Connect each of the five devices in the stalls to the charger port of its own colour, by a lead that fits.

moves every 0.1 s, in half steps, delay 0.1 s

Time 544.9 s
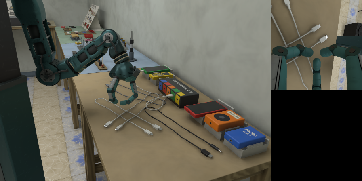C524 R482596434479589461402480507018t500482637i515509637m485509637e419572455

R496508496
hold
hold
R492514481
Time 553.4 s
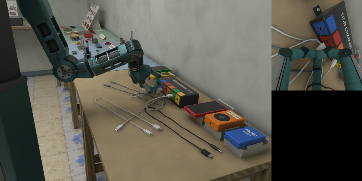C524 R523601485565574518564460435000t500491638i505503636m492505638e434568457

R508500503
R506500503
R508498503
R508498505t500519483i478487477m524486475
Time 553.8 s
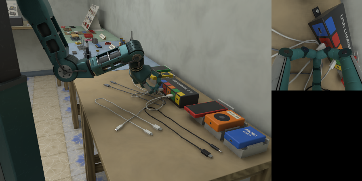C524 R524601486565574519564460435000t500491638i505503636m492505638e435568457

R508498505t500521481i476486474m526485471
Rt500522479i474485471m528484468
R508500503500500498500
hold
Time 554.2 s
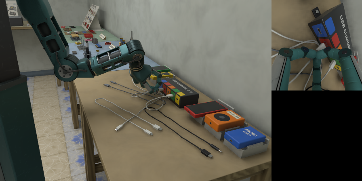C524 R524601486565574519564460435000t500491638i505503636m492505638e435568457

hold
R512498503
R516498505
R520498506
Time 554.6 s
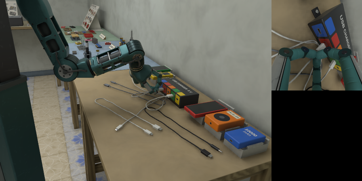C524 R525601486565574519564459435000t500491638i505503636m492505638e435568457

R523498508
R525498508
R527496510
hold
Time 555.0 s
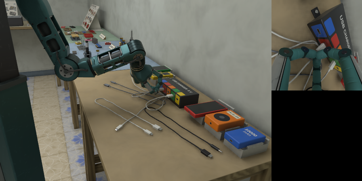C524 R525601486565574519565460435000t500491638i505503636m492505638e436567458

hold
hold
R529498509
R531498509
R531498509
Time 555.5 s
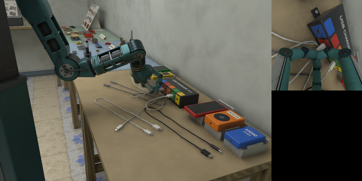C524 R526601486565574519565460435000t500491638i505503636m492505638e437567458

R527498508
R529498509
hold
hold
